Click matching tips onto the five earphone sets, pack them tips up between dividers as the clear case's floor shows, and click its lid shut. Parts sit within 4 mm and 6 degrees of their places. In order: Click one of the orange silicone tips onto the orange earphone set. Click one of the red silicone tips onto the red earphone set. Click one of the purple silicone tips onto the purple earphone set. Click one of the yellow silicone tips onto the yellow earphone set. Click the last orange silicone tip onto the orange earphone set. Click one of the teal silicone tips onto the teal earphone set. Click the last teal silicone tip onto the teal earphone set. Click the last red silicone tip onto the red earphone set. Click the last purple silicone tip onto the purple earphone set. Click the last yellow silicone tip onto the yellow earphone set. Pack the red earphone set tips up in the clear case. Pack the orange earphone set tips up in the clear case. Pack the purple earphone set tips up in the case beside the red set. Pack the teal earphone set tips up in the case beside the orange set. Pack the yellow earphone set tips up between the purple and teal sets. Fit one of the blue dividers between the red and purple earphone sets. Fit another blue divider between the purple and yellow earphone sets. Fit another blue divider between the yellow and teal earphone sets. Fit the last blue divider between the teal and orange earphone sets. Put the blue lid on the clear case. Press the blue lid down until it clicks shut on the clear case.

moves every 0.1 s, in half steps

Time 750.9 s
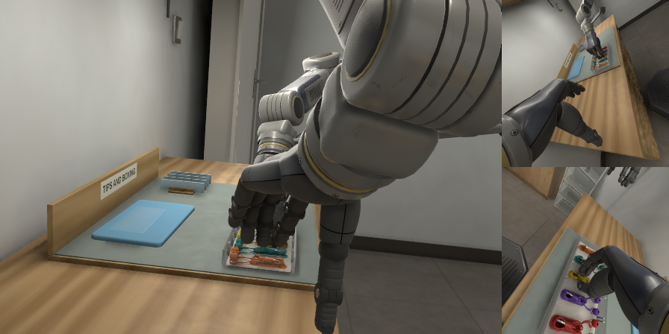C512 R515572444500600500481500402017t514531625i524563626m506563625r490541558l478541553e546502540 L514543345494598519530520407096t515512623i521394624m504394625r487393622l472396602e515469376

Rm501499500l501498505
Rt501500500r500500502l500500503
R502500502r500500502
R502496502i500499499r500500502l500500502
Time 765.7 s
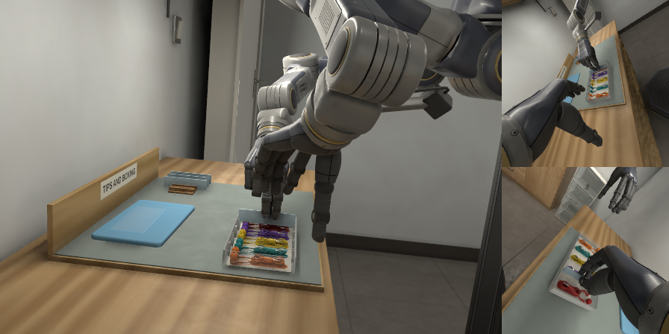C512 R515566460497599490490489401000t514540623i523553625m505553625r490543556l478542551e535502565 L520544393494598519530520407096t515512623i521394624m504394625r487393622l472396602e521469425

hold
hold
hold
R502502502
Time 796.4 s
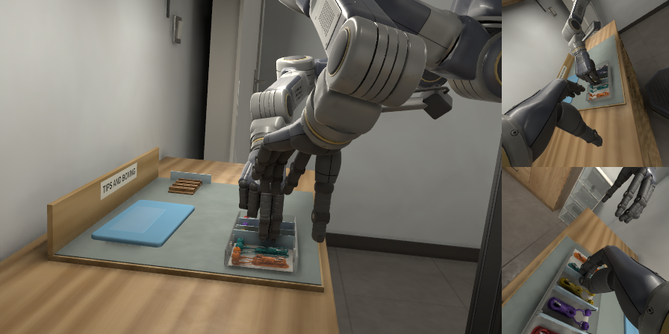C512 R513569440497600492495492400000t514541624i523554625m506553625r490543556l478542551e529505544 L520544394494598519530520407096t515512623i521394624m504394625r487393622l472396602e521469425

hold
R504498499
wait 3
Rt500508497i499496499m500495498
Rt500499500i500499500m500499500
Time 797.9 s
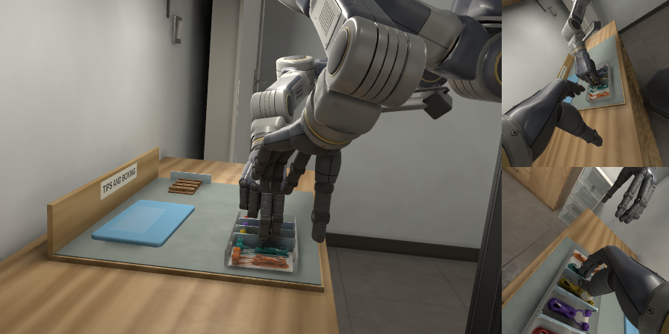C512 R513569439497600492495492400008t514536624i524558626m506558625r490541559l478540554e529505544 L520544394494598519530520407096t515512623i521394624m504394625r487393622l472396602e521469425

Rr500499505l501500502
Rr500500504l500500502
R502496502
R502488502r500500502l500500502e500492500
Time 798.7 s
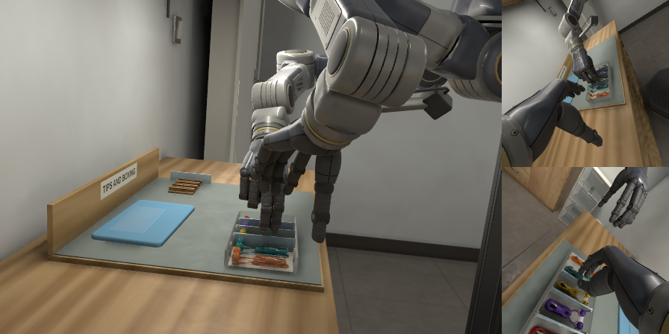C512 R513564439497600492495492400009t515535624i524558626m506558626r490540566l478540559e529501544 L520544393494598519530520407096t515512623i521394624m504394625r487393622l472396602e521469425

Rl500499501
hold
hold
R495496522t500498500i500502500m500502500
R483494545
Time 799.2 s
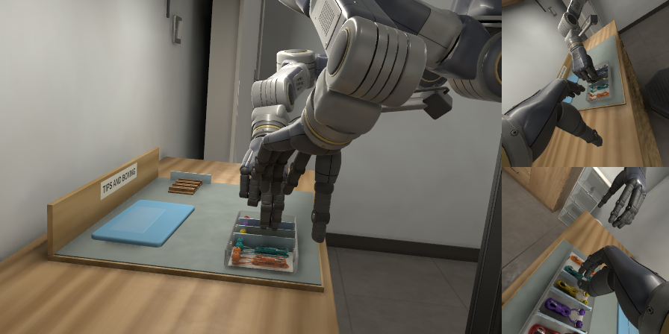C512 R513563441497600492495492400009t515534624i524559626m506559626r490540566l478539560e529501546 L520544393494598519530520407096t515512623i521394624m504394625r487393622l472396602e521469425

R470496576498502500500i500502500m500502500e514510564
R461498601e522512579
R456500614e532522587
R454502617500502498500e533524577
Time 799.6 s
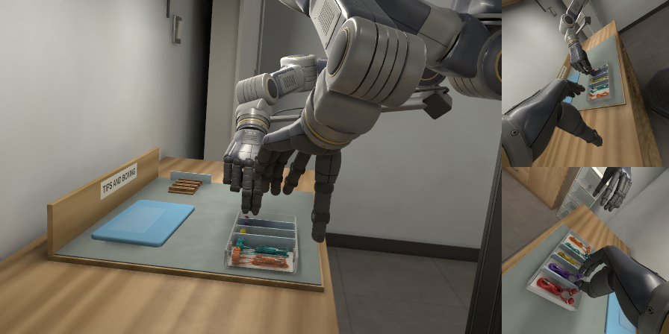C512 R504563461497600491494491401013t515533624i524561626m506561626r490540566l478539560e534504563 L520544394494598519530520407096t515512623i521394624m504394625r487393622l472396602e521469425

R454500617e536520570
R454502617e539520563
R454502619500502500500e536518553
R454500619e535512546
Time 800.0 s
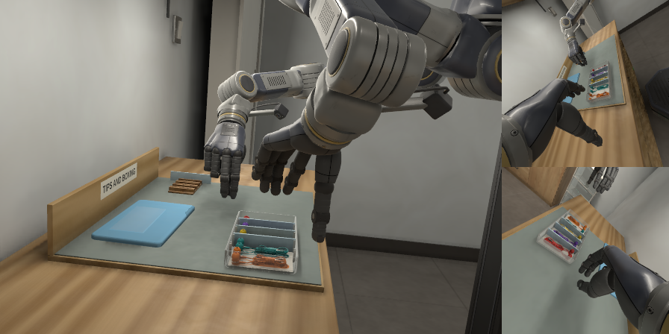C512 R494564487498600490493490401013t515533624i524561626m506561626r490540566l478539560e542508577 L520544394494598519530520407096t515512623i521394624m504394625r487393622l472396602e521469425

R454500617e528512533
R454502617502502498500e522508524
R454502617e516506517
R454502615e508502508
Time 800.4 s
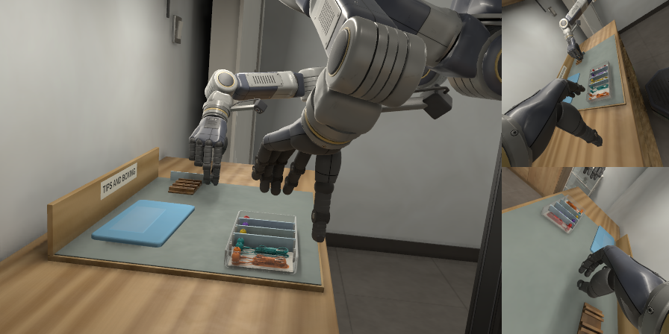C512 R483564513499600490491490401013t515533624i524561626m506561626r490540566l478539560e548510584 L520544394494598519530520407096t515512623i521394624m504394625r487393622l472396602e521469425

R456502614500502500500e500498502
R457500610e492494493
R463500594e484494485
R471500574e481494480
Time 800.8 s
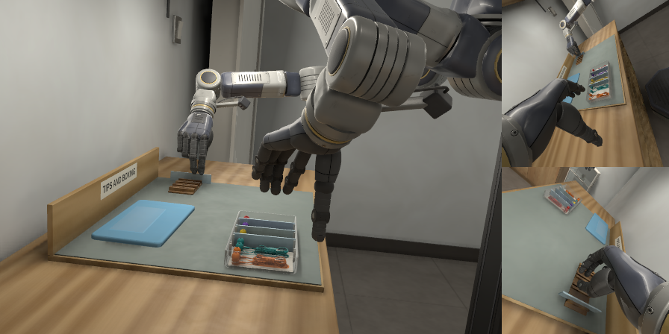C512 R473564536499599490490489401013t515533624i524561626m506561626r490540566l478539560e547510584 L520543394494598519530520407096t515512623i521394624m504394625r487393622l472396602e521469425

R481500553502502500500e480492482
R489500535
R495498515
R499498504
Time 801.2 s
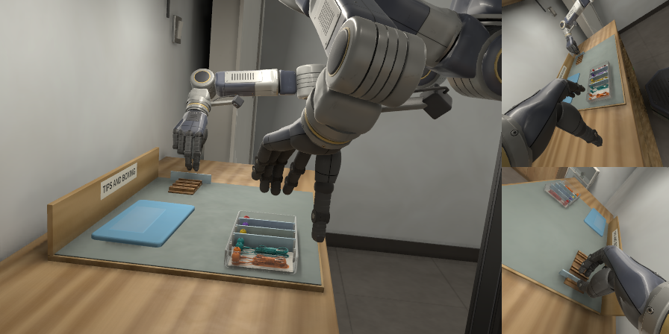C512 R470564545499599490490490401013t515533624i524561626m506561626r490540566l478539560e545508581 L520544394494598519530520407096t515512623i521394624m504394625r487393622l472396602e521469425

hold
hold
hold
hold
R504500499
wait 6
R502502500
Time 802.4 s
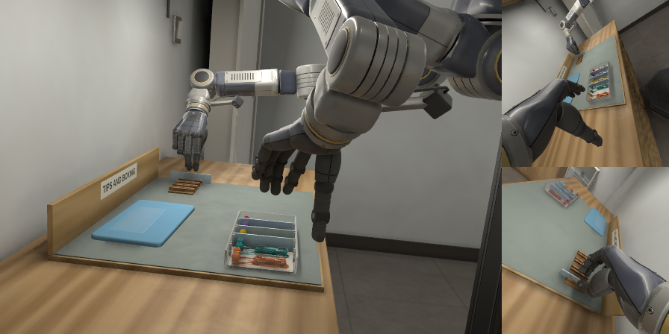C512 R470565545499600490489490401013t515533624i524561626m506561626r490540566l478539560e545508581 L520543394494598519530520407096t515512623i521394624m504394625r487393622l472396602e521469425

R503508497500498500500
R503514497
R502518500
R502516502
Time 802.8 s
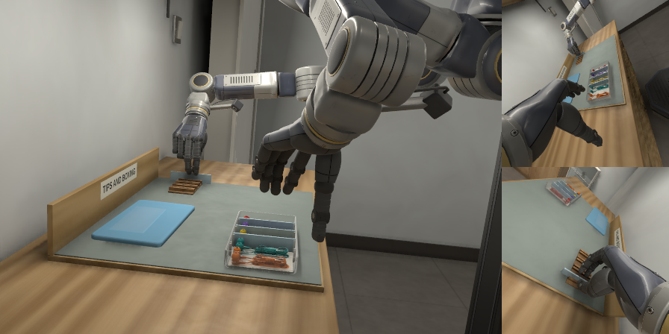C512 R470568544499600490490490401013t515533624i524561626m506561626r490540566l478539560e545510580 L520543394494598519530520407096t515512623i521394624m504394625r487393622l472396602e521469425

R502510500
R502504500
hold
hold
Rt500505500i500495500m500495500
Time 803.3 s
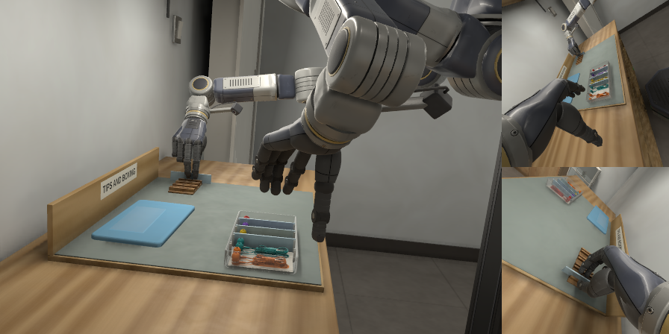C512 R470569544499600490490490401013t515533624i524561626m506561626r490540566l478539560e544511580 L520543394494598519530520407096t515512623i521394624m504394625r487393622l472396602e521469425

Rt500506500i500494500
Ri500494500m500494500
Rt500505500i500494500m500494500
Rt500505500i500495500m500495500
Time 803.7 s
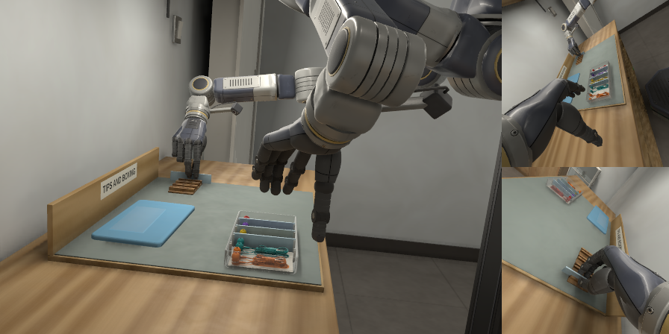C512 R470569544499600490490490401001t515538625i524554626m506555626r490540566l478539560e544511580 L520543394494598519530520407096t515512623i521394624m504394625r487393622l472396602e521469425

Rt500503499i499497499m500498499
Rt501510496i498495497m500497497r500500498l501500498
Rt502516493i498493496m499494495r500500497
Rt502519492m499494496l501501497
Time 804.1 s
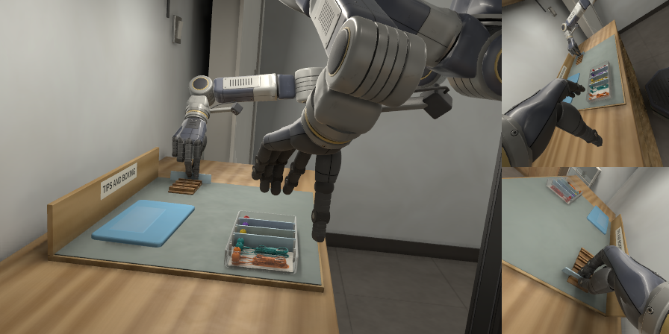C512 R470569544499600490490490401000t515539624i523552626m506553625r490540564l479539558e544511580 L520543394494598519530520407096t515512623i521394624m504394625r487393622l472396602e521469425

Rt502520493i498491496m500492497r500500497
Rt502518494r500500497l501500497
Rt502517494r500500497l500500498
Rr500500497l500500498
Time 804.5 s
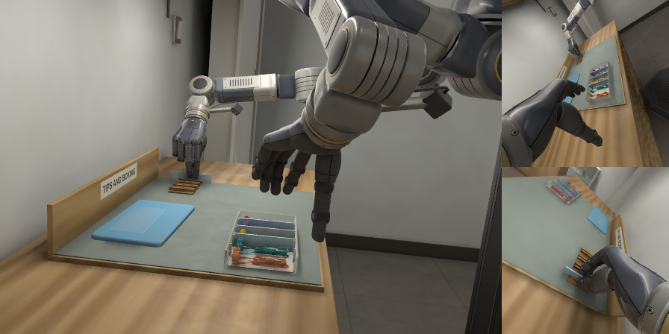C512 R470569544499600490490490401000t515540624i524553626m507553625r491540561l479539555e545511580 L520543394494598519530520407096t515512623i521394624m504394625r487393622l472396602e521469425

Rm498491496r500500497l500500498
hold
Rr499501498l500501498
R504494499
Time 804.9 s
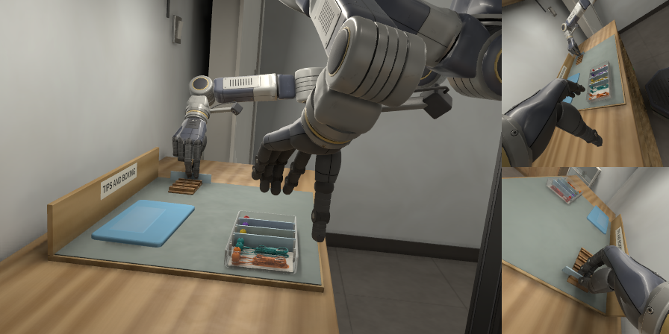C512 R470569544499600490490490401000t515540624i524553626m506553626r490540558l479540552e545511580 L520543394494598519530520407096t515512623i521394624m504394625r487393622l472396602e521469425

R504488499
R502480502r500501499l500501499
R502472502
R502468500
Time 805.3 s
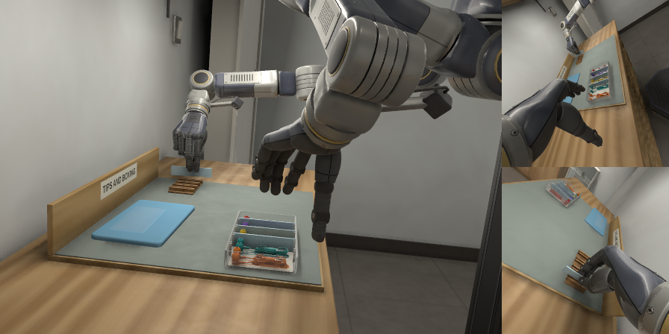C512 R470564545499600490490490401000t515540624i524553626m506553626r490541557l478541551e545509581 L520543394494598519530520407096t515512623i521394624m504394625r487393622l472396602e521469425

R504468499r500501499
R504480499
hold
hold
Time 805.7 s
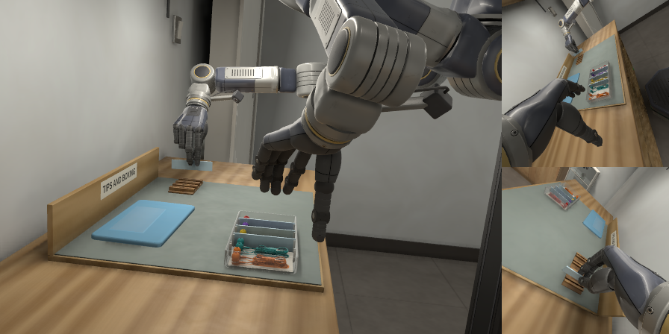C512 R470561544499600490490490401000t515540624i524553626m506553626r490542556l478541551e545508582 L520543394494598519530520407096t515512623i521394624m504394625r487393622l472396602e521469425

R509496477502500500500
R518492453504500501500e504494509
R530488424506500501500e507486513
R537488400510498500500
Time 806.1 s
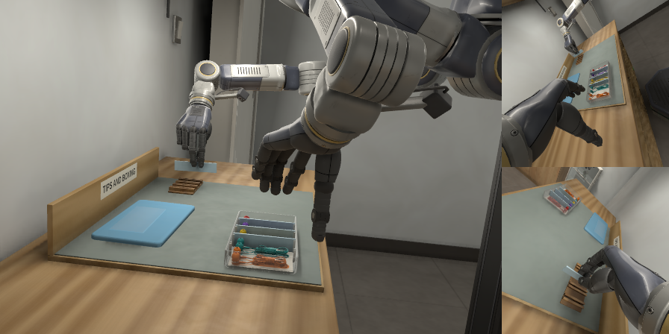C512 R474560532499600495491495401000t515540624i524553626m506553626r490542556l478541551e547506584 L520543394494598519530520407096t515512623i521394624m504394625r487393622l472396602e521469425

R542492384513498501500
R543496380511498502500e484486483
R543498380511500502500e476478473
R544498382511500502500e469476462
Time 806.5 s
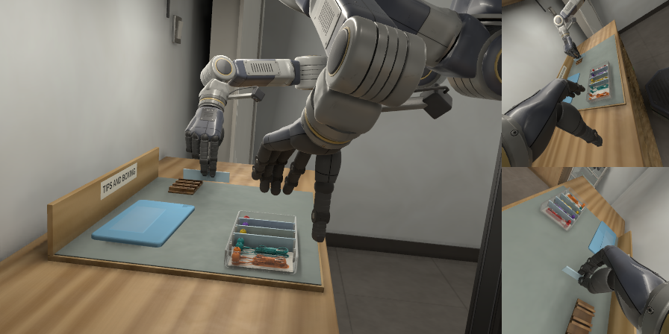C512 R483559506498600504492504400000t515540624i524553626m506553626r490542556l478541551e543502580 L520543394494598519530520407096t515512623i521394624m504394625r487393622l472396602e521469425

R546498381511498502500e462478447
R544498382512498499500e459476433
R544498382512500499500e458472423
R544500382511500502500e460474413
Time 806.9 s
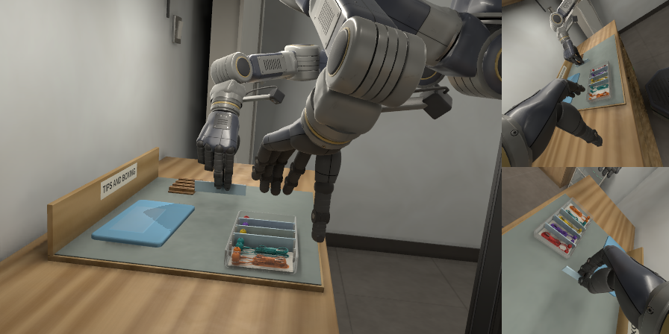C512 R493559480498599514492513401000t515540624i524553626m506553626r490542556l478541551e535496566 L520544394494598519530520407096t515512623i521394624m504394625r487393622l472396602e521469425

R544500382511498502500e467478405
R544498384511498502500e470480394
R544498384513500501500e482482389
R544500384511500502500e490486381
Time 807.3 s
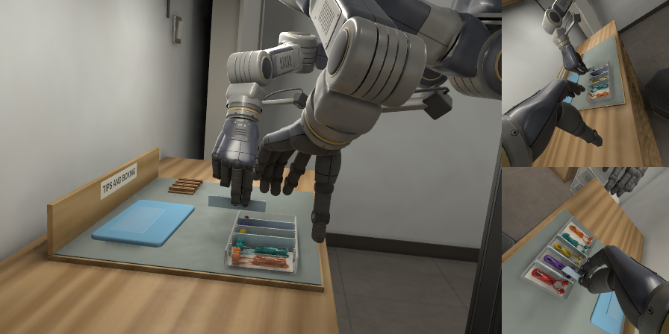C512 R502560454497597523493523403000t515540624i524553626m506553626r490542556l478541551e528491543 L520544393494598519530520407096t515512623i521394624m504394625r487393622l472396602e521469425

R542500386510498500500e500496377
R539500391511498502500e512500377
R539508407509500502500e517508392
R533510425506500501500e521512409
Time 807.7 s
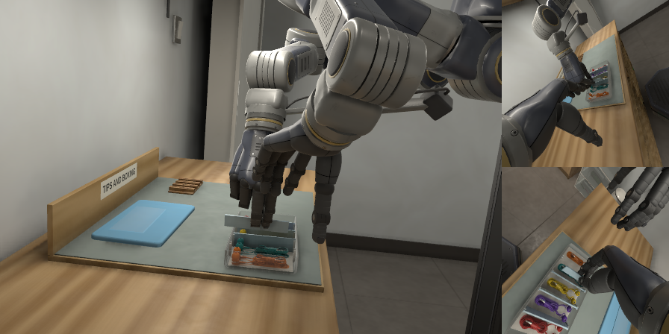C512 R510560432497595530494530405000t515540624i524553626m506553626r490542556l478541551e530491517 L520543393494598519530520407096t515512623i521394624m504394625r487393622l472396602e521469425

R520508451504500501500
R513512475
R506504490
hold
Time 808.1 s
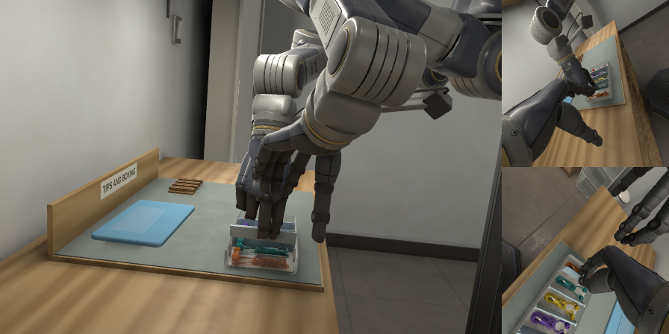C512 R512562426496595532494532405000t515540624i524553626m506553626r490542556l478541551e533492508 L520544394494598519530520407096t515512623i521394624m504394625r487393622l472396602e521469425

R502498502500498500500
hold
hold
hold
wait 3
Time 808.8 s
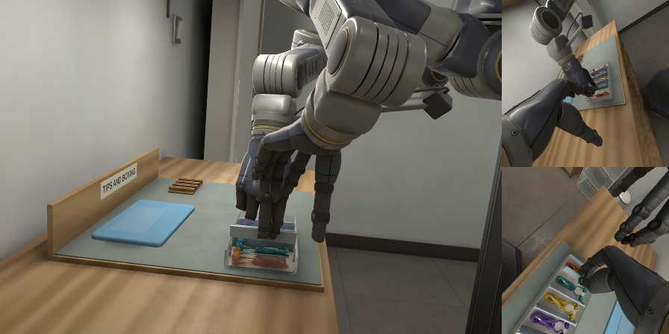C512 R512562426496595532494532405000t515540624i524553626m506553626r490542556l478541551e533492508 L520544394494598519530520407096t515512623i521394624m504394625r487393622l472396602e521469425

hold
hold
R501498504
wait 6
R502506502
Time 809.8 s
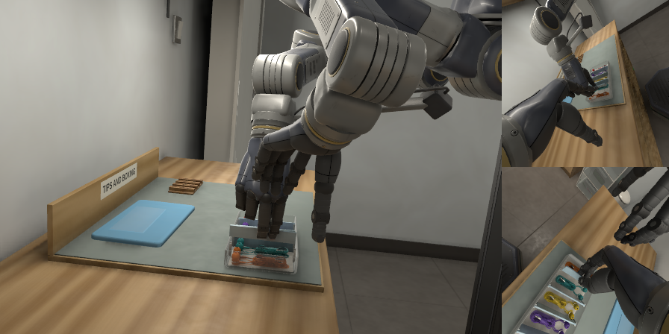C512 R512562426496595532494532405000t515540624i524553626m506553626r490542556l478541551e533492508 L520544394494598519530520407096t515512623i521394624m504394625r487393622l472396602e521469425

R502512502
R503510503
R505504503
R507500503
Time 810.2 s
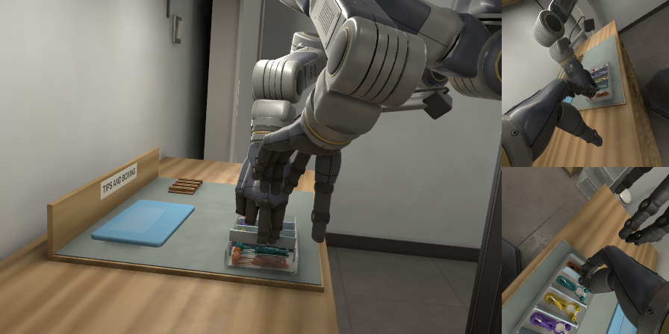C512 R512564426496595532494532405000t515540624i524553626m506553626r490542556l478541551e533493508 L520544394494598519530520407096t515512623i521394624m504394625r487393622l472396602e521469425

hold
R502502502499502494500
R500504502498502490500
R500504502
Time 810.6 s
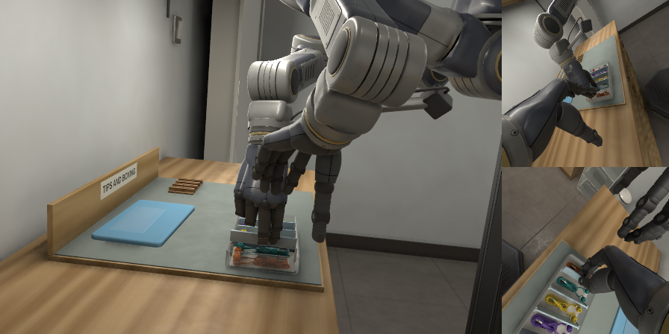C512 R512565426500595531495531405000t515540624i524553626m506553625r490542556l478541551e533495508 L520544394494598519530520407096t515512623i521394624m504394625r487393622l472396602e521469425

R500506502502500498500
hold
R502504502
R502506500498500500500
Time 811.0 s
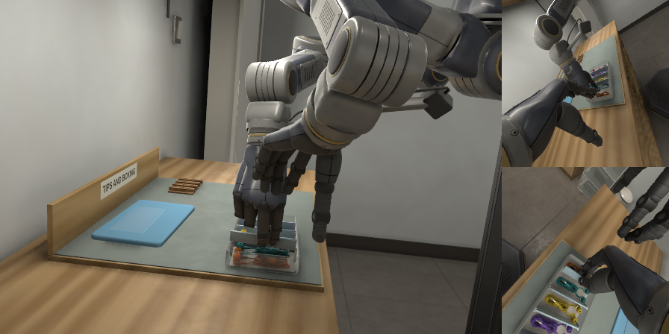C512 R512565426501595532495532405000t515540624i524553626m506553625r490542556l478541551e534495507 L520544394494598519530520407096t515512623i521394624m504394625r487393622l472396602e521469425

R502506502496500499500
R502502508486500501500
R503500512474500502500
R503502516466500503500e478514577
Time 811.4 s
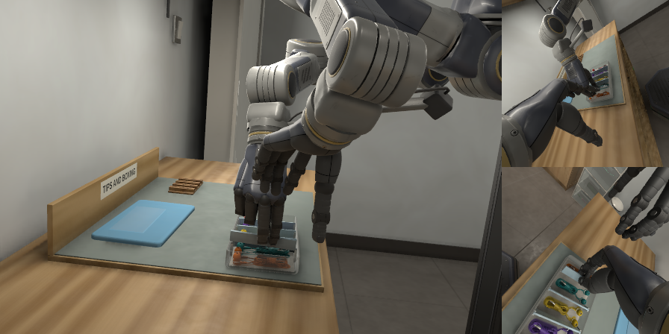C512 R512565426500598518495518402000t515540624i524553626m506553626r490542556l478541551e531496515 L520544394494598519530520407096t515512623i521394624m504394625r487393622l472396602e521469425

R502504518464500504500e483520582
R502504518464500502500e489530582
R503506516466500501500
R503506512480500500500
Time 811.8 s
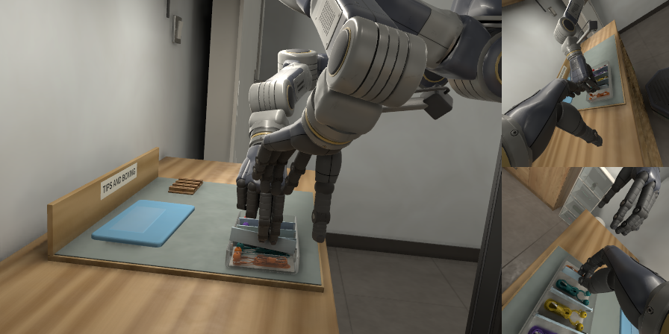C512 R512566429498600494495494400000t515540624i524553626m506553626r490542556l478541551e528501531 L520544394494598519530520407096t515512623i521394624m504394625r487393622l472396602e521469425

hold
R502500502498500500500
hold
R502500502
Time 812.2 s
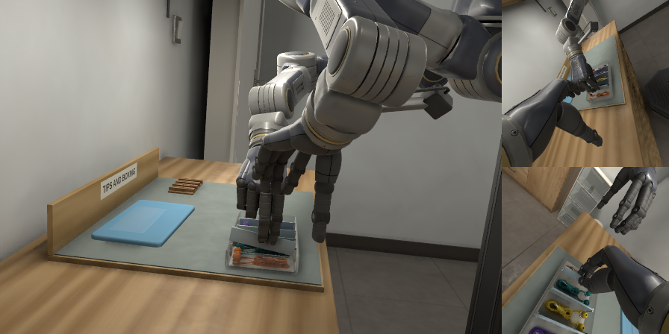C512 R512566429498600492495492400000t515540624i524553626m506553626r490542556l478541551e529503533 L520544393494598519530520407096t515512623i521394624m504394625r487393622l472396602e521469425

hold
hold
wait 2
R502502502
R503506503
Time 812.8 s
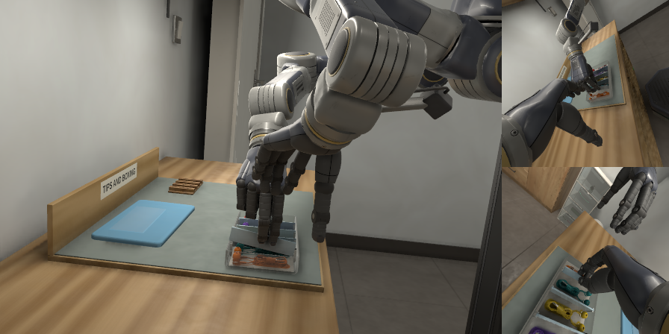C512 R512566429498600492495492400000t515540624i524553626m506553626r490542556l478541551e529503533 L520544394494598519530520407096t515512623i521394624m504394625r487393622l472396602e521469425

R503510503498500500500
R503512503
R503512503498500500500
hold
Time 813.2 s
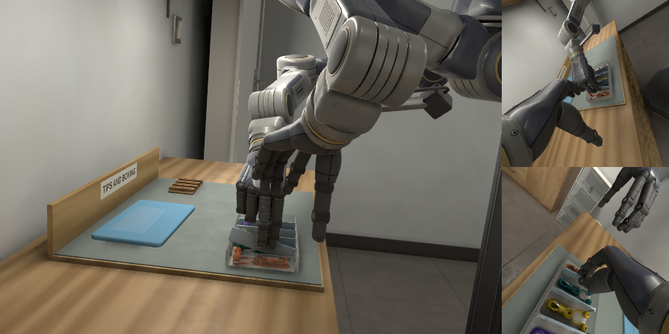C512 R512567429497599490495490401000t515540624i524553626m506553626r490542556l478541551e529504534 L520543394494598519530520407096t515512623i521394624m504394625r487393622l472396602e521469425

R502498502500500500500
hold
hold
R502500502
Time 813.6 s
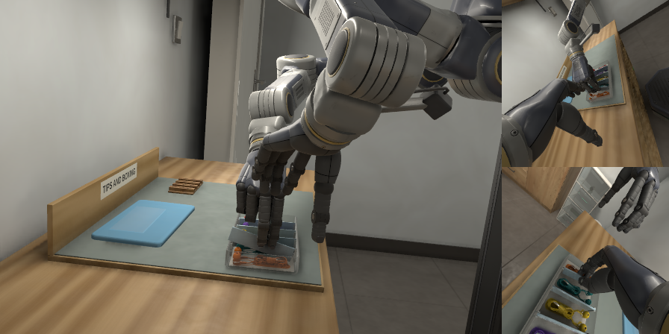C512 R512567429497600491495491401000t515540624i524553626m506553626r490542556l478541551e529504534 L519544393494598519530520407096t515512623i521394624m504394625r487393622l472396602e521469425

hold
hold
R502498502
R502490502500500498500
R502482502
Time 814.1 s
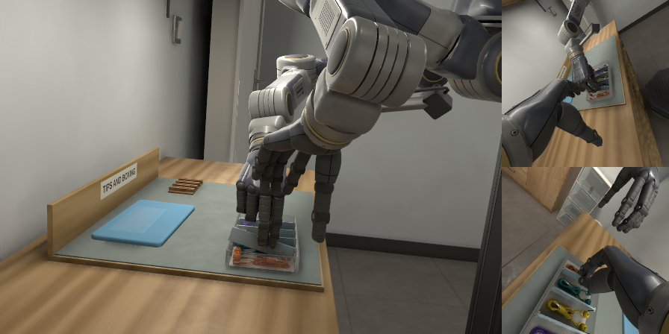C512 R512567429497600491495491401000t515540624i524553626m506553626r490542556l478541551e529504534 L520544394494598519530520407096t515512623i521394624m504394625r487393622l472396602e521469425

R503476503
R503474503
R503476503
R502482502
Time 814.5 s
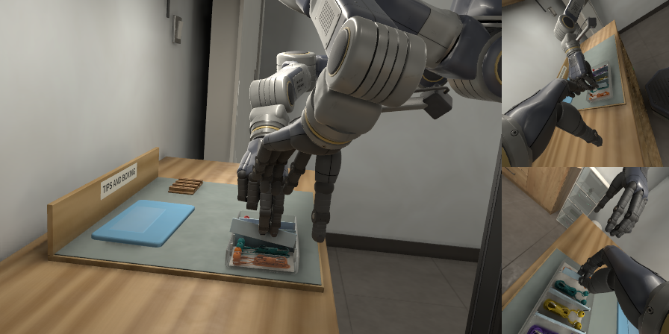C512 R512562429498600491495491401000t515540624i524553626m506553626r490542556l478541551e528502535 L520544394494598519530520407096t515512623i521394624m504394625r487393622l472396602e521469425

R502488502
hold
R502498502
hold
hold
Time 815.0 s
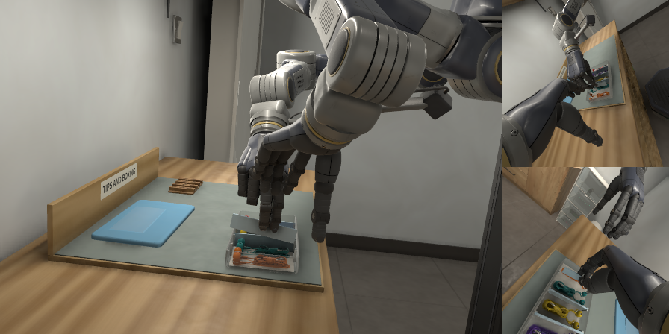C512 R512561429498600491495491401000t515540624i524553626m506553626r490542556l478541551e528501535 L520544394494598519530520407096t515512623i521394624m504394625r487393622l472396602e521469425

R496500501500510498500
R488500503500524498500e498478498
R482498504502540498500e496452493
R475498508502552500500
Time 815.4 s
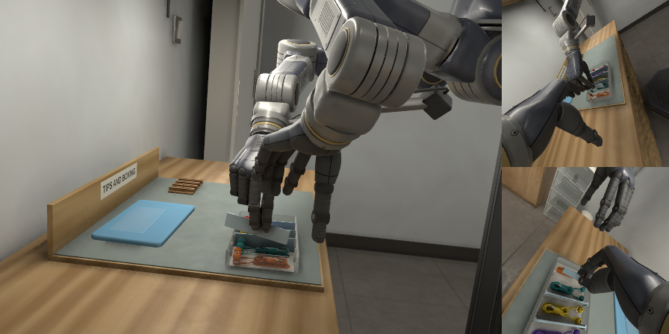C512 R509561430497600492473492404000t515540624i524553626m506553626r490542556l478541551e528496535 L520543394494598519530520407096t515512623i521394624m504394625r487393622l472396602e521470425

R473498506502558500500
R471502506502562498500
R470500505502564498500
R468500505500564500500
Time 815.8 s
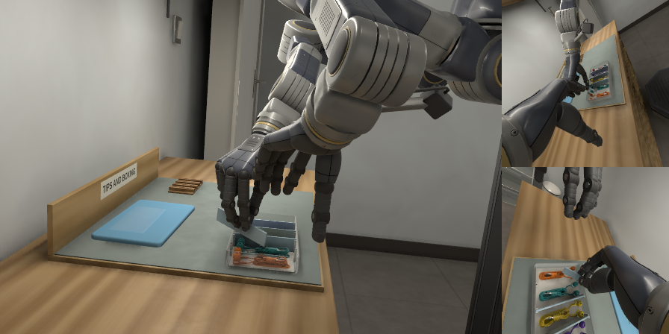C512 R502561431495600495432493427000t515540624i524553626m506553626r490542556l478541551e529487528 L520544394494598519530520407096t515512623i521394624m504394625r487393622l472396602e521470425

R467500507500564500500e505496458
R469500507500564500500e508496453
R471500506498564502500e511500446
R471502506498564502500e513512446
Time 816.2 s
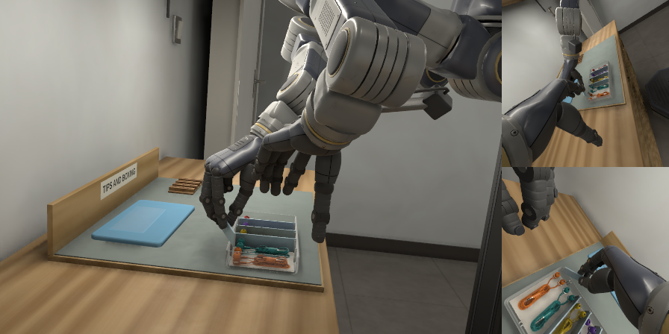C512 R494561432492600497406492467000t515540624i524553626m506553626r490542556l478541551e531486518 L520544394494598519530520407096t515512623i521394624m504394625r487393622l472396602e521469425

R469500507498562502500e516514441
R473504506500556502500
R481520506500542502500
R489536505500528502500
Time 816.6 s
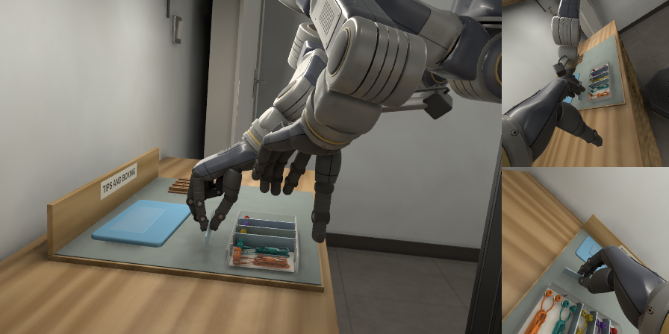C512 R488564433491600500400491503000t515540624i524553626m506553626r490542556l478541551e534490507 L520544393494598519530520407096t515512623i521394624m504394625r487393622l472396602e521469425

R495536503500514502500
R500528502
R502516502
R502504502
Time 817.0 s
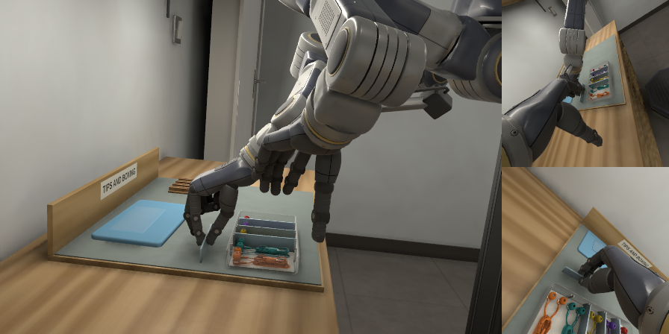C512 R488570433490600501401490507000t515540624i524553626m506553626r490542556l478541551e535495504 L520543394494598519530520407096t515512623i521394624m504394625r487393622l472396602e521469425

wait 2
R502500502
hold
R502502502
hold
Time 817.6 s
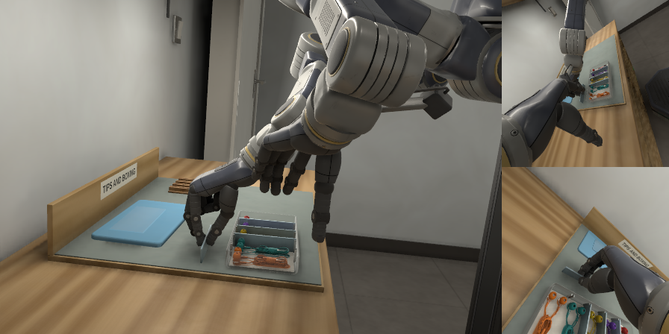C512 R488570433490600501401490507000t515540624i524553626m506553626r490542556l478541551e535495504 L520544394494598519530520407096t515512623i521394624m504394625r487393622l472396602e521469425

hold
R502500502
R502502502
hold
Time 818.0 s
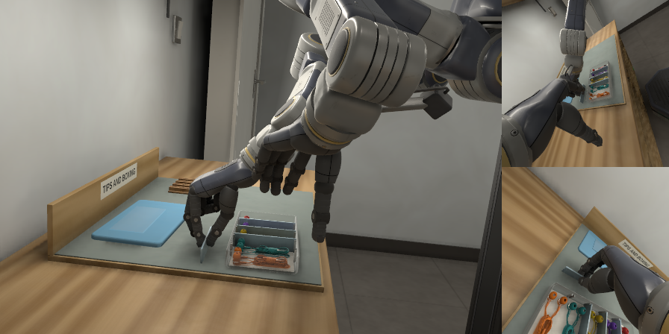C512 R488570433490600501401490507000t515540624i523553626m506553626r490542556l478541551e535495504 L520544394494598519530520407096t515512623i521394624m504394625r487393622l472396602e521469425

hold
R503502503
hold
hold
R500502502
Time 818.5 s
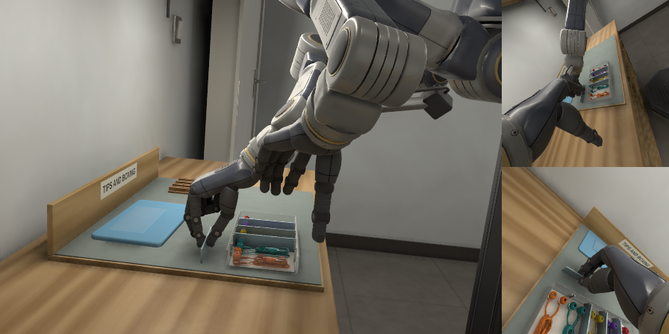C512 R488570433490600500401490507000t515540624i524553626m506553626r490542556l478541551e535495504 L520544394494598519530520407096t515512623i521394624m504394625r487393622l472396602e521469425

hold
hold
hold
R502492502
